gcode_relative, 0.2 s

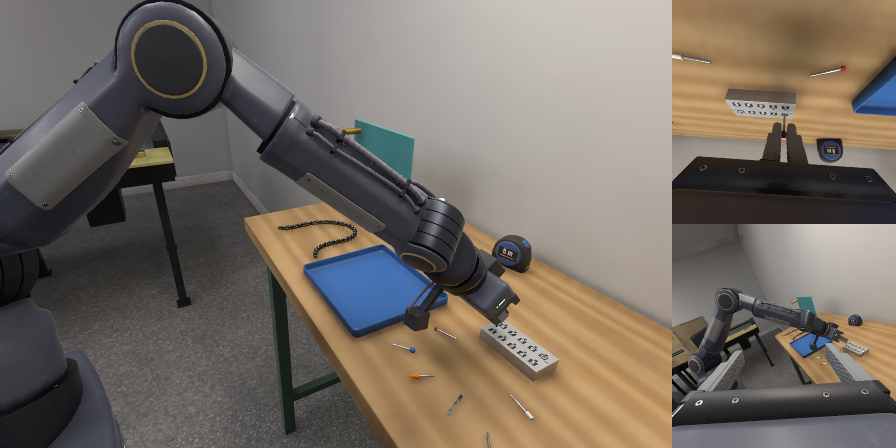R 376 -288 315, 30 95 -7, 91 -31 -29, 110. L 696 6 61, 67 -2 -74, 3 100 0, 7. Camera 275 -281 429, 41 80 -44, 89 -45 0

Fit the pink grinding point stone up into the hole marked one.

T2 G91 G1 X0.5 Y0.0 Z-4.7 A0.0 B0.0 C0.0 S5.7
